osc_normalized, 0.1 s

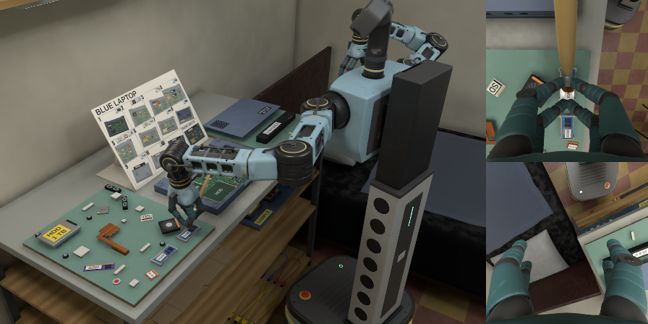R 300 -291 1043, 0 0 -100, 20 98 0, 112, tips 19 -66 131, 19 66 131, -19 66 131, -19 -66 131. L 206 621 890, 3 -12 -99, -97 -26 0, 5, tips 18 11 130, 19 -10 131, -19 -5 129, -19 5 129. Base. Camera -671 1227 1740, 62 -58 -53, -69 -73 0

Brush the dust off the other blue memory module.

[0.000, 0.000, 0.000, 0.000, 0.000, 0.000, -1.00, 0.000, 0.000, 0.000, 0.000, 0.000, 0.000, 0.000, 0.000, 0.000, 0.000, 0.000, 0.000, -0.034, 0.110, -0.002, -0.009, -0.001, 0.012, 1.00, 0.000, 0.000, 0.000, 0.000, 0.000, 0.000, 0.000, 0.000, 0.000, 0.000, 0.000, 0.000, 0.000, 0.000, 0.000]
